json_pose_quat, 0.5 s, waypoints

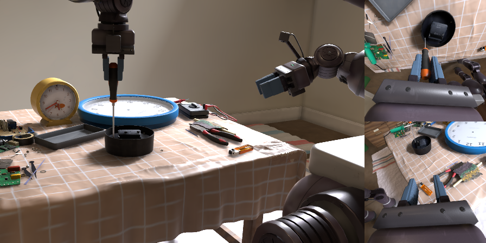R 572 -113 615, 40 81 -42, 89 -45 0, 36. L 693 247 647, -1 0 -100, -36 -93 0, 19. Camera -236 610 812, 83 -50 -27, -50 -86 4
{"right": {"position": [0.572, -0.113, 0.615], "rotation": [0.282, -0.717, -0.444, -0.457], "gripper": 0.036}, "left": {"position": [0.693, 0.247, 0.647], "rotation": [0.001, -0.983, 0.184, 0.003], "gripper": 0.019}}

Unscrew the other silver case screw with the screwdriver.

{"left": {"position": [0.689, 0.251, 0.641], "rotation": [0.002, -0.931, -0.366, 0.005], "gripper": 0.000}}
